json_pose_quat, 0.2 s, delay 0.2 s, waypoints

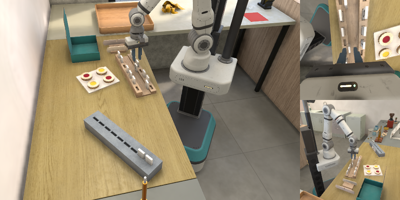R 244 -287 912, 0 1 -100, 74 -68 0, 23. Base. Camera 1229 176 1612, -69 -26 -68, -39 92 4
{"arm": {"position": [0.244, -0.287, 0.912], "rotation": [0.004, -0.916, -0.402, -0.004], "gripper": 0.023}, "base": [0.000, 0.000, 0.000]}

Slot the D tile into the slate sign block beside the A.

{"arm": {"position": [0.225, -0.300, 0.889], "rotation": [0.003, -0.916, -0.401, 0.002]}}
